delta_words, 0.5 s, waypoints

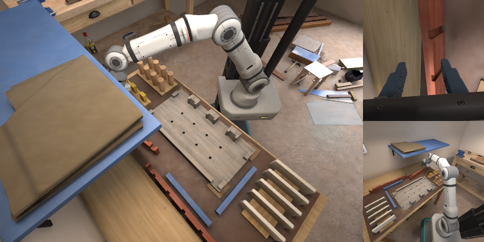R -285 578 375, -30 88 -37, 55 48 69, 50. Base. Camera 683, -1 87 49, 100 1 0

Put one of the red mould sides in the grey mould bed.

R left 5 down 41 near 2 tipaway 11 ccw 1 tipright 8 B500500500
